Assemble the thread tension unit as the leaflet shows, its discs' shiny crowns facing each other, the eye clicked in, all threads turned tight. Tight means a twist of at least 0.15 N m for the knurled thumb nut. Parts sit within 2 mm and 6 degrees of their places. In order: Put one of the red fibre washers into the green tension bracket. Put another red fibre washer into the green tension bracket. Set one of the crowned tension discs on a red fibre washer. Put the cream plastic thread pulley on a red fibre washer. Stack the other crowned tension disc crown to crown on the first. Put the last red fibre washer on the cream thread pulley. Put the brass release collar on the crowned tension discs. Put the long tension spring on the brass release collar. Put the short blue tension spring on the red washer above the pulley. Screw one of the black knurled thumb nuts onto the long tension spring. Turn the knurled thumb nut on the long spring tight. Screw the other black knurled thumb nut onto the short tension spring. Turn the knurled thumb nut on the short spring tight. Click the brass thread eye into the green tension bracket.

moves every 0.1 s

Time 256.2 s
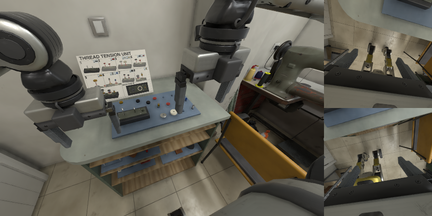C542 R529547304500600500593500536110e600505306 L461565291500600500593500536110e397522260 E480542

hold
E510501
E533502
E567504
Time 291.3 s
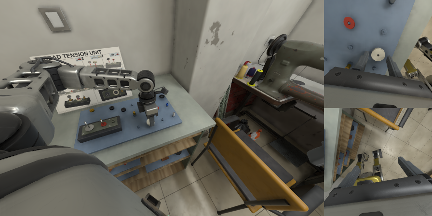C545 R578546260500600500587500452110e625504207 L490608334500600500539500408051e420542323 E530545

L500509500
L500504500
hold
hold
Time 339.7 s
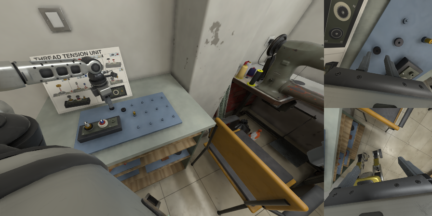C545 R578546260500600500587500452110e625504207 L432605359500600500571500429038e395533299 E530545

L499509505
hold
hold
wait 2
L501504500
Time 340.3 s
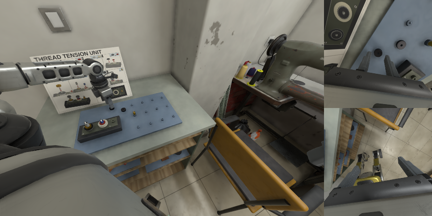C545 R578546260500600500587500452110e625504207 L432607360500600500571500430038e396534300 E530545

L501509501
L500513501
L500514500
L500509500
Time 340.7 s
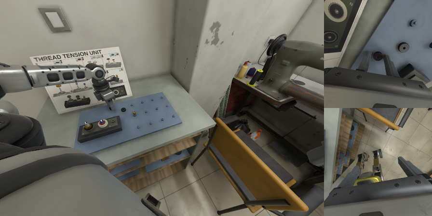C545 R578546260500600500587500452110e625504207 L432612360500600500571500430038e397535301 E530545

L499504500
hold
hold
L500500500500500500474
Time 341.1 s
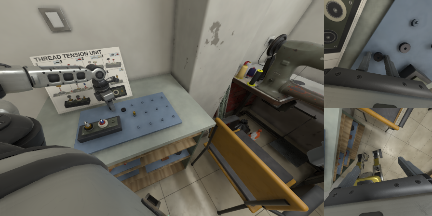C545 R578546260500600500587500452110e625504207 L432612360500600500571500430038e397535301 E530545

hold
hold
hold
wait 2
L500495497500494500500
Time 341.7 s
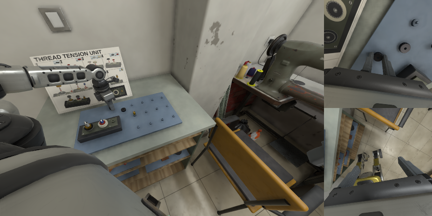C545 R578546260500600500587500452110e625504207 L432612360500600500572500431025e397535301 E530545

L499490493500485500500
L497486487500472500500
L496484480500461499500
L494481476500452499500
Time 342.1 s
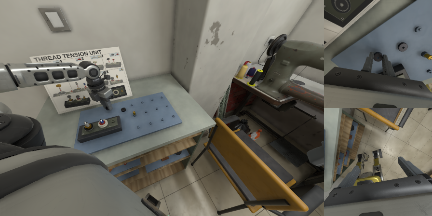C545 R578546260500600500587500452110e625504207 L431606353500600501596500471025e394532296 E530545

L494480474499447500500e487492477
L495480474499446500500
L494480474500446500500
L493480473499445500500
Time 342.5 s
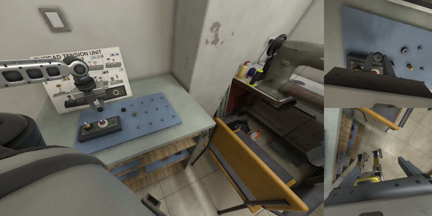C545 R578546260500600500587500452110e625504207 L428597342500600501587500549025e389528285 E530545

L494480474499445500500
L495482474500445500500e493495473
L494485474500445500500
L494488474500446499500
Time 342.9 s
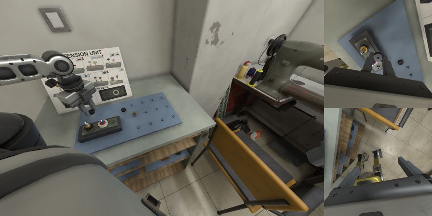C545 R578546260500600500587500452110e625504207 L426590330500600500524500597025e386525273 E530545

L494492475499447500500
L495495478499453500500e498495477
L496498482500462500500e499498480
L497501488500474500500
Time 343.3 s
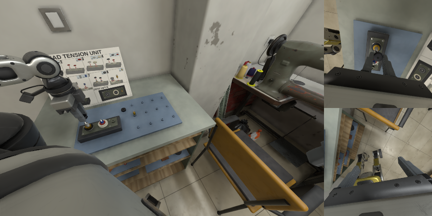C545 R578546260500600500587500451110e625504207 L424588321500600500462500592025e385522262 E530545

L498503492500484500500
L500503496500492500500
hold
hold
hold
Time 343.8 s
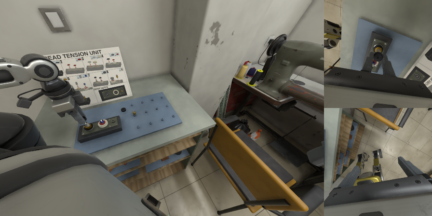C545 R578546260500600500587500452110e625504207 L424589320500600500452500588025e385521260 E530545

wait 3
L500503500
L499507500
L499509500
L500509500
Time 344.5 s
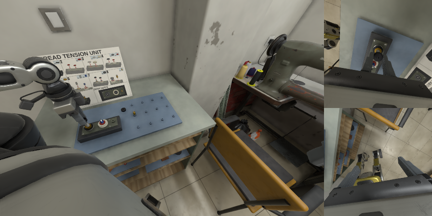C545 R578546260500600500587500452110e625504207 L423591320500600500452500588025e385521261 E530545

L500506500
L500503500
hold
hold
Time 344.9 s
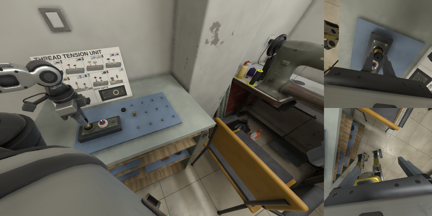C545 R578546260500600500587500452110e625504207 L423593320500600500452500588025e385521261 E530545

L500501500500518500500
L500501500500538500500e500503501
L500501500500551500500
L500501500500557500500
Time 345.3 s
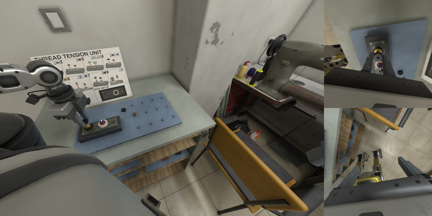C545 R578546260500600500587500452110e625504207 L424593320500600500508500600025e385522261 E530545

L500501500500559500500e500501500
L500501500500560500500
L500501500500561500500
L500501500500561500500e500500500
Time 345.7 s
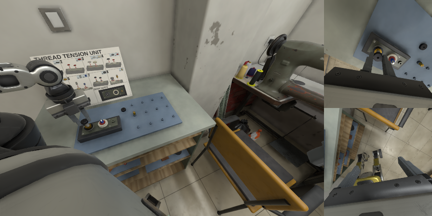C545 R578546260500600500587500452110e625504207 L423593320500600500583500556025e385521261 E530545

L500501500500560500500
L500501500500560499500e499502498
L500501500500560499500
L500501500500560500500e500503501
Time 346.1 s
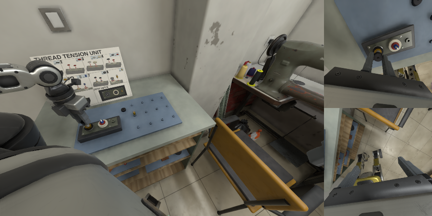C545 R578546260500600500587500452110e625504207 L423593320500600500596500471025e385522261 E530545

L500501500500561500500
L500501500500561499500
L500501500500560500500e500500500
L500501500500560500500
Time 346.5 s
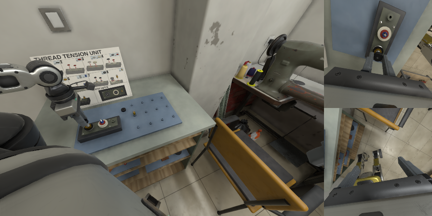C545 R578546260500600500587500452110e625504207 L423593320500600500526500403025e385522261 E530545

L500501500500560500500e500501500
L500501500500560500500
L500501500500560500500e500501500
L500501500500560500500
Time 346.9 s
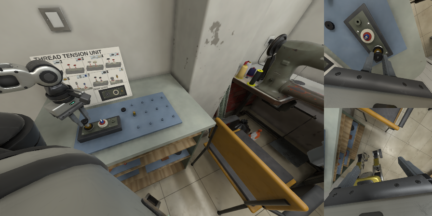C545 R578546260500600500587500452110e625504207 L423593320500600500451500413025e385522261 E530545

L500501500500561500500e500503501
L500501500500561500500
L500501500500560499500
L500501500500557500500e500500500
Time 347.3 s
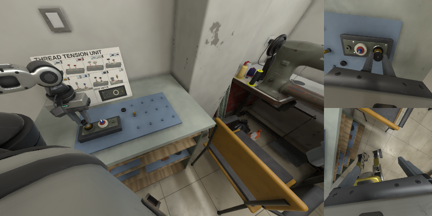C545 R578546260500600500587500452110e625504207 L423593320500600500401500484025e385522261 E530545

L500501500500542500500
L500501500500525500510
L500501500500511500500
hold
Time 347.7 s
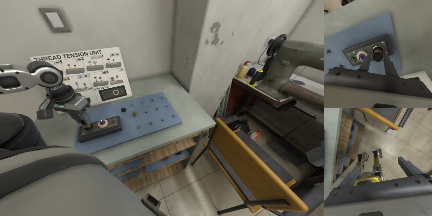C545 R578546260500600500587500452110e625504207 L423593320500600500401500517035e385522261 E530545

hold
L500500500500497500500
L500500500500481500500
L500500500500464500500e500502500
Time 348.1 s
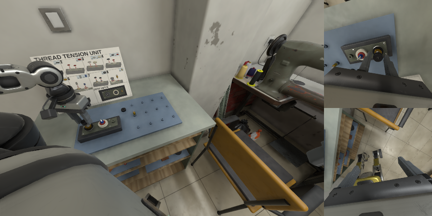C545 R578546260500600500587500452110e625504207 L423594320500600500400500498035e385522261 E530545

L500500500500451500500
L500500500500443500500
L500500500500440500500e500500500
L500500500500440500500
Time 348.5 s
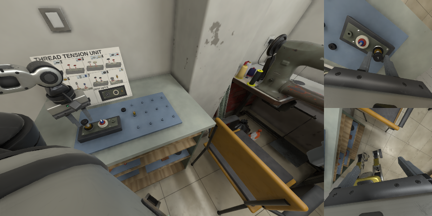C545 R578546260500600500587500452110e625504207 L423593320500600500434500424035e385522261 E530545

L500500500500440500500e500501500
L500500500500440500500
L500500500500440500500e500501500
L500500500499440500500
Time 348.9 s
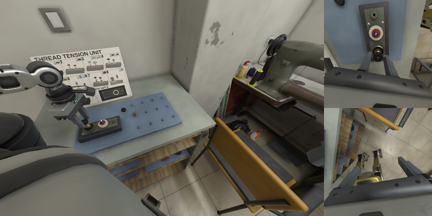C545 R578546260500600500587500452110e625504207 L423593320500600500518500402035e385522261 E530545

L500500500499440500500
L500500500500440500500e500500499
L500500500500440500500
L500500500500440500500e500502500
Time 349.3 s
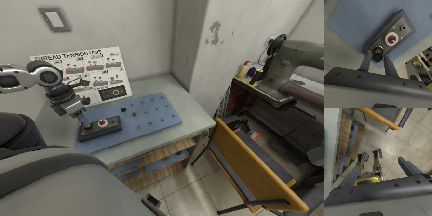C545 R578546260500600500587500452110e625504207 L423593320500600500588500452035e385521261 E530545

L500500500500440500500
L500500500500440500500
L500500500500440500500e500501500
L500500500500440500500
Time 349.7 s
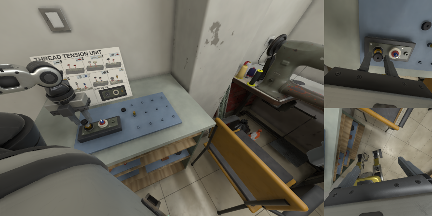C545 R578546260500600500587500452110e625504207 L423593320500600500592500539035e385522261 E530545

L500500500500440500500
L500500500499439500500e500500501
L500500500500439500500
L500500500500440500500e500502500
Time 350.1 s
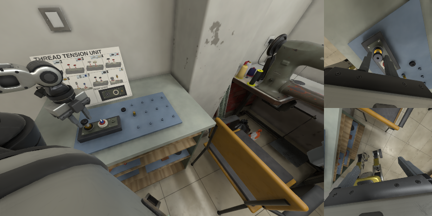C545 R578546260500600500587500452110e625504207 L423593320500600500527500596035e385521261 E530545

L500500500500440500500
L500500500500443500500
L500500500500458500500e500501500
L500500500500476500484
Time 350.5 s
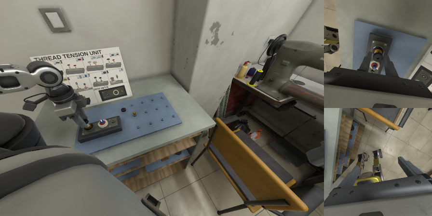C545 R578546260500600500587500452110e625504207 L423594320500600500457500590032e385522261 E530545

L500500500500489500500
hold
hold
L500500500500500500493
L500500500500500500504
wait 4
L500500500500519500500
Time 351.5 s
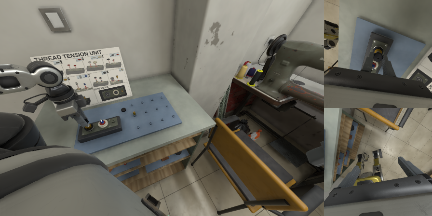C545 R578546260500600500587500452110e625504207 L423594320500600500452500588025e385522261 E530545

L500500500500538500500
L500500500500550500500e500502500
L500500500500556500500
L500500500500560500500
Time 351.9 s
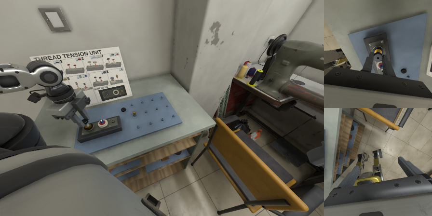C545 R578546260500600500587500452110e625504207 L423593320500600500518500598025e385521261 E530545

L500500500500560500500e500502501
L500500500500560500500
L500500500500560499500
L500500500500560499500e500500499
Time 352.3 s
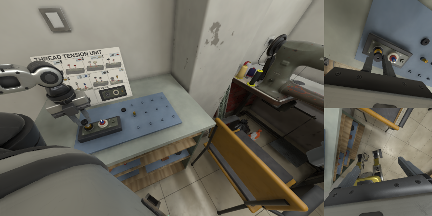C545 R578546260500600500587500452110e625504207 L423594320500600500588500547025e385522261 E530545

L500500500500561500500
L500500500501561500500e500502499
L500500500501560500500
L500500500500560500500
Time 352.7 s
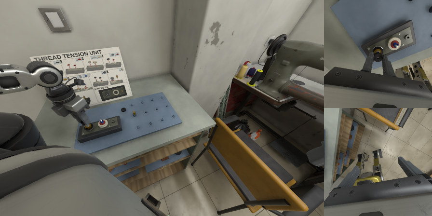C545 R578546260500600500587500452110e625504207 L423593320500600500592500460025e385522261 E530545

L500500500500560500500e500501500
L500500500500560500500
L500501500500560500500
L500500500500560500500e500501500
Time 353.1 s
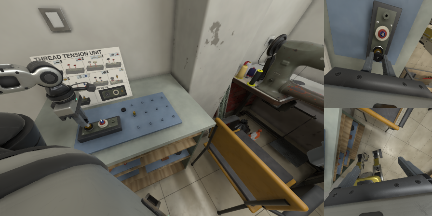C545 R578546260500600500587500452110e625504207 L423593320500600500526500404025e385521261 E530545

L500500500500560500500
L500500500500561500500e500501500
L500500500500561500500
L500500500500560500500e500503501
